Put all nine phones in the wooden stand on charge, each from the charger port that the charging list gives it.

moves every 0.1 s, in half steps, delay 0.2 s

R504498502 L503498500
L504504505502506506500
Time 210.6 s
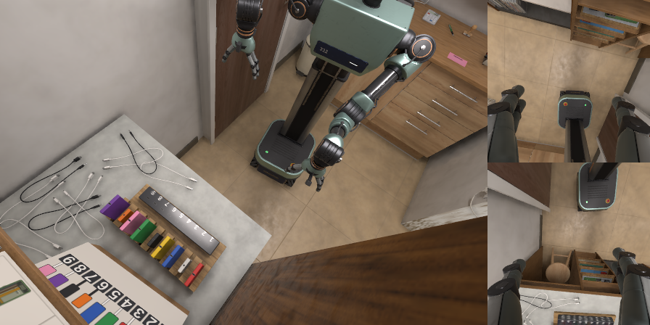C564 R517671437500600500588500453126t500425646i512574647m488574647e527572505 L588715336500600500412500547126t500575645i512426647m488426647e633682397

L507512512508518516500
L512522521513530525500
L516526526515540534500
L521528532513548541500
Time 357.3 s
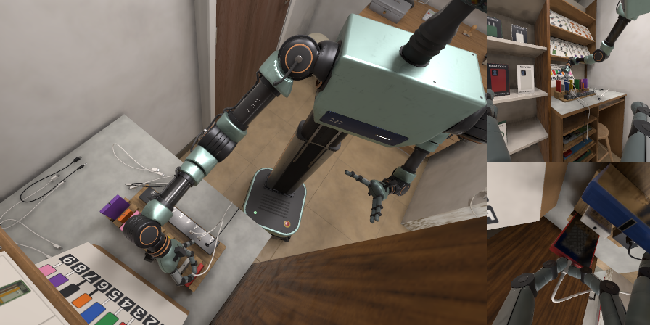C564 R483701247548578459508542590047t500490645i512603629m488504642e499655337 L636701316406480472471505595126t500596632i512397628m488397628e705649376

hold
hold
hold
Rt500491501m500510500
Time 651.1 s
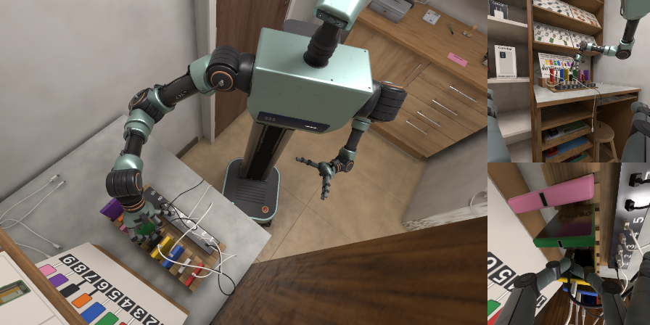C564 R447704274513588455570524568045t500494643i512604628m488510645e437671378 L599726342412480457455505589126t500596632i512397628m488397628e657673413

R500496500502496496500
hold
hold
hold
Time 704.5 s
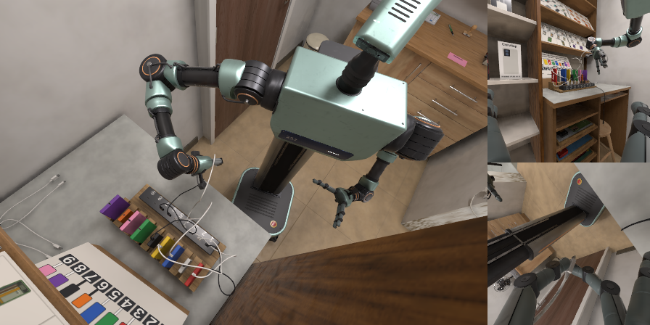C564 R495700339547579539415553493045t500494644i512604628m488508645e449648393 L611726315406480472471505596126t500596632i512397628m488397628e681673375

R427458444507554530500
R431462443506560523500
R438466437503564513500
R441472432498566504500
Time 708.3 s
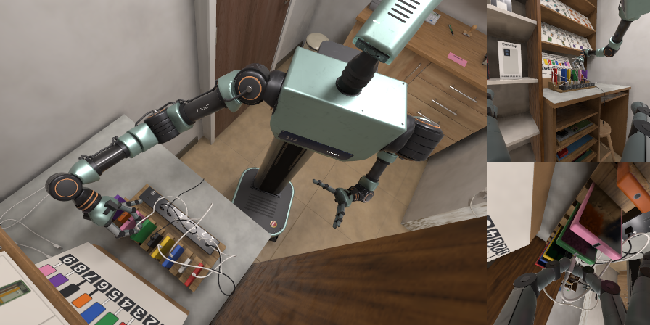C564 R437698279560573468504537593045t500494644i512604628m488508645e455665357 L611726314406480472471505596126t500596632i512397628m488397628e681673375

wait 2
R503496503500498500500
hold
R503500503500498500500
R503504503
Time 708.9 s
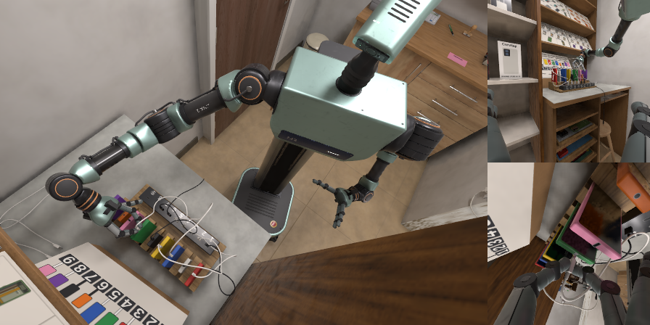C564 R437698279560573468504537593045t500494644i512604628m488508645e455665357 L611726314406480472471505596126t500596632i512397628m488397628e681673375

R501506502
R503506500
R503506500
R501508502
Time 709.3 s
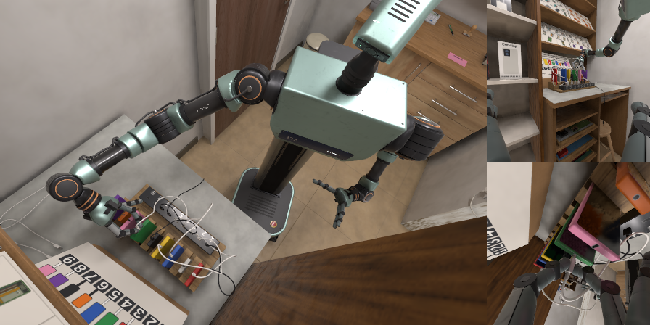C564 R437699280561573469503537593045t500494644i512604628m488508645e455666356 L611726314406480472471505596126t500596632i512397628m488397628e681673375

R501510502
R501512502
R501512502
R501514502
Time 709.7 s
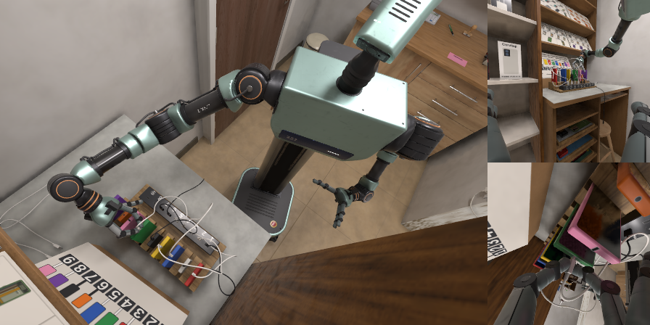C564 R437700280561573468503538593045t500494644i512604628m488508645e455666356 L611726315406480472471505596126t500596632i512397628m488397628e681673375

R501516502
R501514502
R501512502
hold
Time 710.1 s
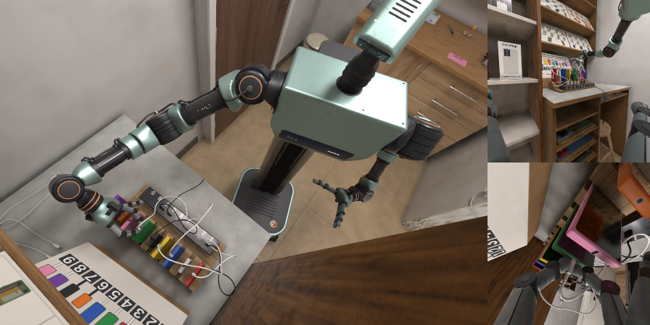C564 R437701279561573468503538593045t500494644i512604628m488508645e455666356 L611726315406480472471505596126t500596632i512397628m488397628e681673375

hold
hold
R501506502
R501502502
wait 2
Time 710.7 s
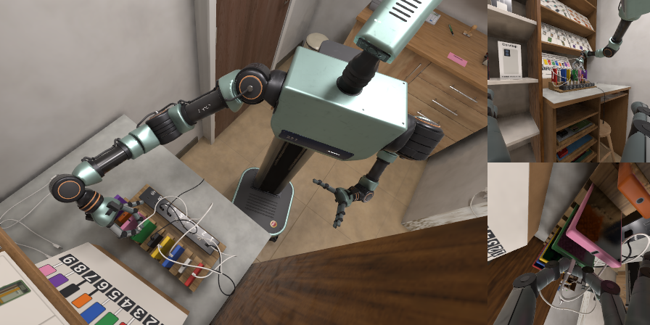C564 R437701280561573468503538592045t500494644i512604628m488508644e455666356 L611726315406480472471505596126t500596632i512397628m488397628e681673375

R501502502
hold
Rt500496500m500506500
Rt500493500m500508499
Rt500490500m500508498
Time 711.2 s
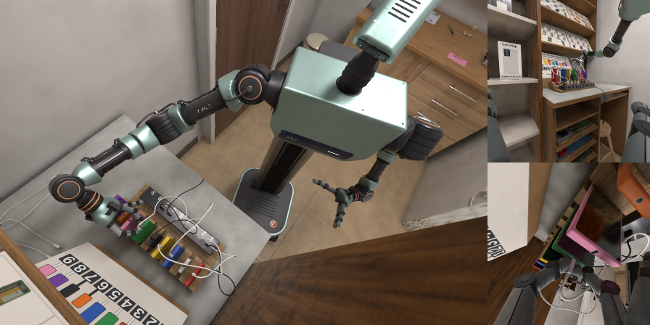C564 R437701279561573469503538593045t500494644i512604628m488508645e455666356 L611726315406480472471505596126t500596632i512397628m488397628e681673375

Rm500508498
R501498502t500501500m500511499
Rt500505500m500514501
Rm500518504
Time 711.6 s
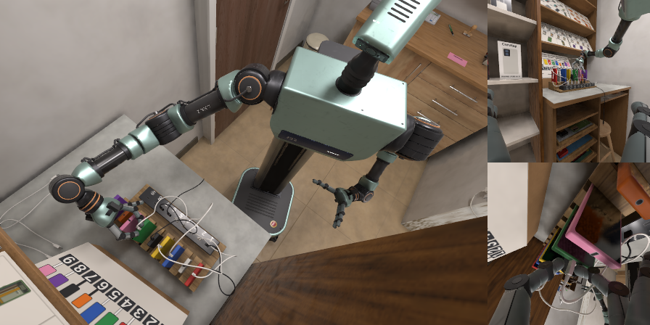C564 R437702279561573469503537593058t500484644i512604628m488515642e455667356 L611726314406480472471505596126t500596632i512397628m488397628e681673375

Rt500503500m500516504
Rt500502500m500512504
Rm500508504
Rm500504504
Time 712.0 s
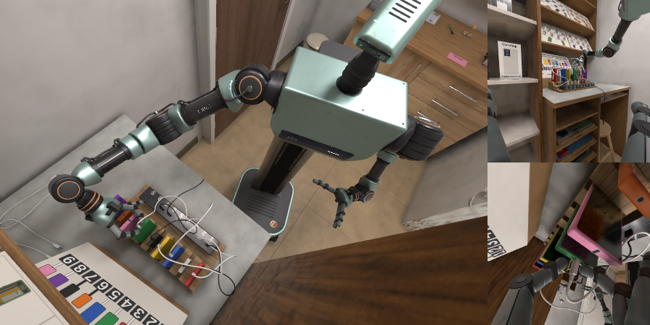C564 R437701279561573469503537593057t500489644i512604628m488523642e455666356 L611726315406480472471505596126t500596632i512397628m488397628e681673375

Rm500501504
Rm500501503
Rm500505504
Rm500510504
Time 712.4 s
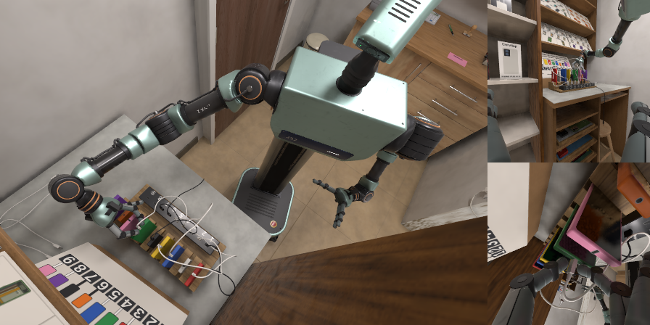C564 R437701279561573469503537593054t500490644i512604628m488519644e455666356 L611726315406480472471505596126t500596632i512397628m488397628e681673375

Rm500514503
Rm500516502
R500502503m500514501
R489486506m500514501
R479464509m500515501
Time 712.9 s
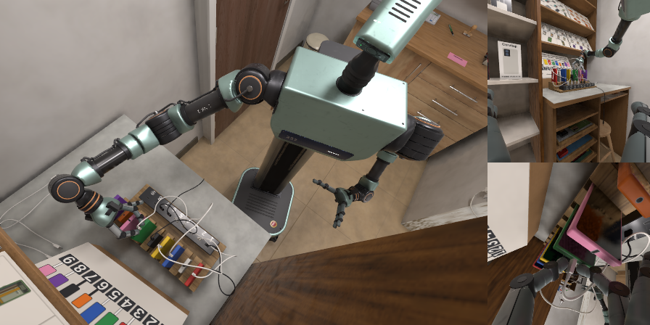C564 R437701279561573469503537593054t500490644i512604628m488519645e455666356 L611726315406480472471505596126t500596632i512397628m488397628e681673375

R478434508494496502500m500505500
R486414502487492506500t500499501m500494501
R506410482475480513500t500498501m500491501
R527418464461470519500t500498501m500492501
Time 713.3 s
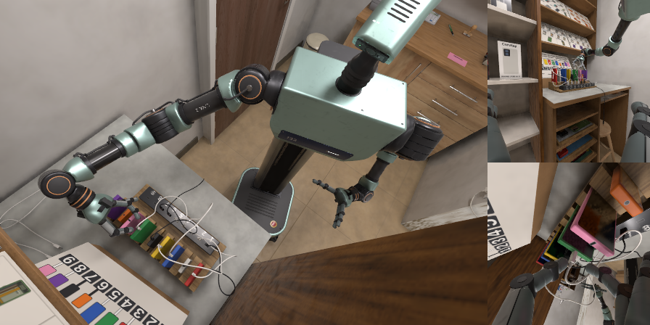C564 R434693281561573468502539592061t500490644i512604628m488533645e453663355 L611726314406480472471505596126t500596632i512397628m488397628e681673375

R543430454454464523500
R548434455452462524500t500499501m500497500
R555438460452462524500
R560442463453462521500
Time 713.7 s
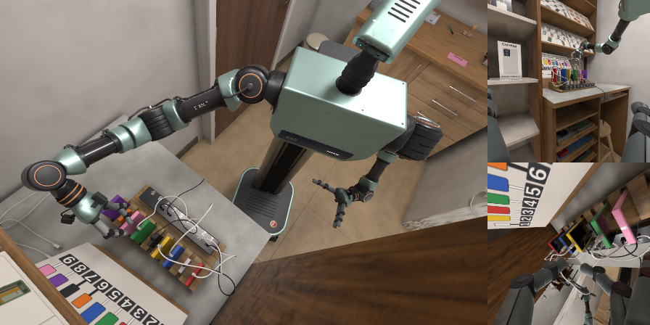C564 R436678275558572463482556581058t500489645i512604628m488525646e452659354 L611726315406480472471505596126t500596632i512397628m488397628e681673375

R566446466455460521500
R567446468457458523500
R574448470458458522500
R578452472458456522500
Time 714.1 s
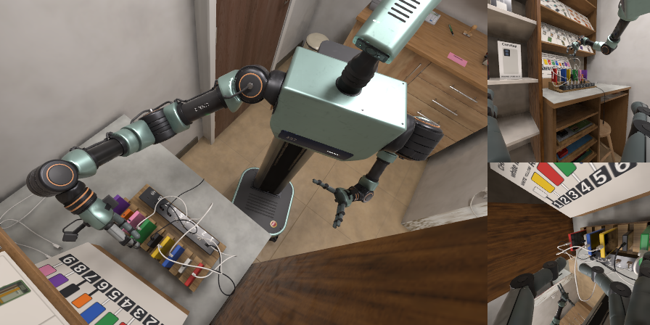C564 R450663265558568454447574542058t500488646i512604628m488523646e453660352 L611726315406480472471505596126t500596632i512397628m488397628e681673375

R579454473462454524500
R578454474464454525500
R576454476462456524500
R569456477463462521500
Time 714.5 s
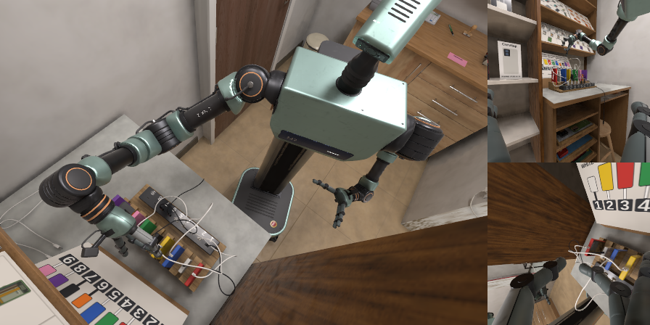C564 R466653258562564454427569499058t500488646i512604628m488523646e457663343 L611726314406480472471505596126t500596632i512397628m488397628e681673375

R553462485469472516500
R536470491475482510500
R517484499485490504500
R504494502
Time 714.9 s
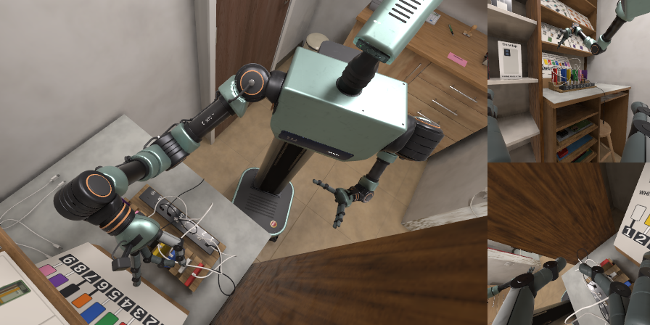C564 R480645253564563456423553464058t500488646i512604628m488523646e463663332 L611726314406480472471505596126t500596632i512397628m488397628e681673375

R500498503500500500500
R501498502
hold
hold
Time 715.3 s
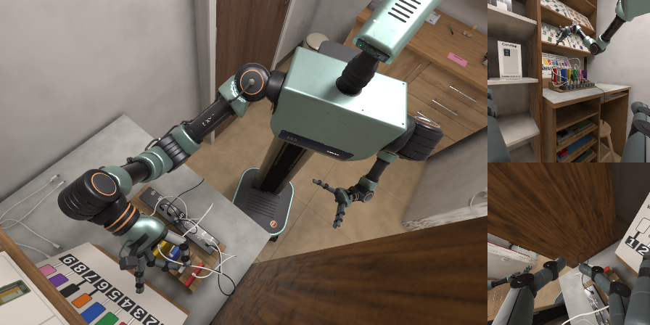C564 R483642252565561454424546454058t500488646i512604628m488523646e464663331 L611726314406480472471505596126t500596632i512397628m488397628e681673375

hold
R501498504
hold
R501498504
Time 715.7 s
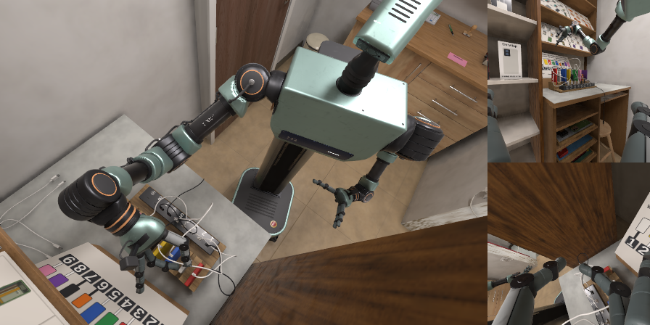C564 R483642252565561454424546455058t500488646i512604628m488523646e464663331 L611726314406480472471505596126t500596632i512397628m488397628e681673375

hold
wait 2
B498496501
B494488503
B489478506
